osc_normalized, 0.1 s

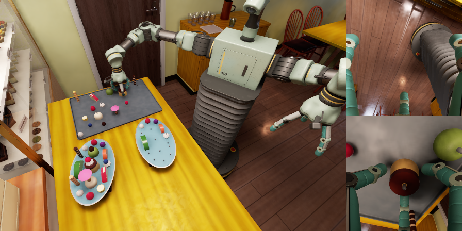R 331 -608 36, 0 0 -100, -62 -79 0, 62, tips 0 -39 146, 34 20 146, -34 20 146. L 392 310 311, 0 0 -100, 35 -94 0, 142, tips 0 82 147, 71 -41 147, -71 -41 147. Base. Camera 925 108 766, -59 -32 -74, -51 86 4

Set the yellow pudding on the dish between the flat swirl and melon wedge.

[0.000, 0.000, 0.000, 0.000, 0.000, 0.000, 0.14, 0.000, 0.013, 0.000, -0.010, -0.006, 0.000, 0.010, -0.006, 0.000, 0.000, 0.000, 0.000, 0.000, 0.000, 0.000, -1.00, 0.000, 0.000, 0.000, 0.000, 0.000, 0.000, 0.000, 0.000, 0.000, 0.000, 0.000, 0.000]
